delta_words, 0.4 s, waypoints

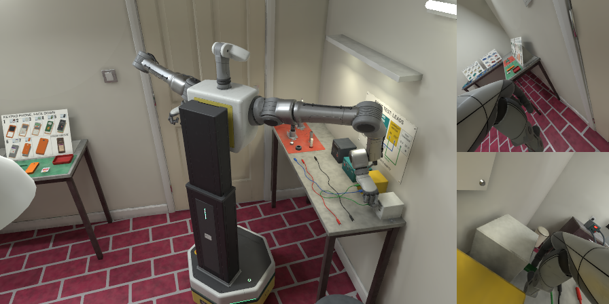R 620 1054 1147, 6 99 -9, 13 -10 -99, 1, tips 18 40 121, 18 67 123, 7 48 68, -11 47 60. L -369 912 1800, -5 100 8, 100 5 1, 15, tips 16 -29 122, 18 -73 124, 7 -47 80, -11 -43 71. Base. Camera 1894, -3 53 85, 100 5 0

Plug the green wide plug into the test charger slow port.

R right 8 down 2 away 2 tipaway 0 close 1t500511496i502489495m500500500r500499501 L right 1 close 1t500500500i500500500m500500500r500500500 B500500500
